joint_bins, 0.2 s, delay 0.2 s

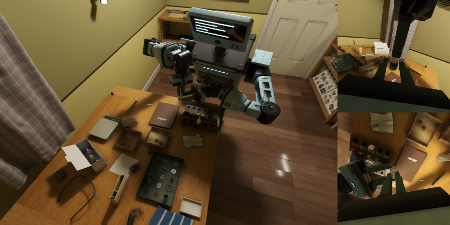R joints 151 24 -90 89 113 -100 22, 516 -96 225, 0 0 -100, 71 -70 0, 10. L joints 115 25 -88 128 -7 -59 84, 508 -87 192, 72 -70 0, -70 -72 -2, 33. Torso joints 260. Base. Camera 1201 190 843, -61 -32 -72, -46 89 0

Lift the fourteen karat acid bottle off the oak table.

128 128 128 128 128 128 128 18 130 125 127 122 128 131 130 76 128 128 128 128
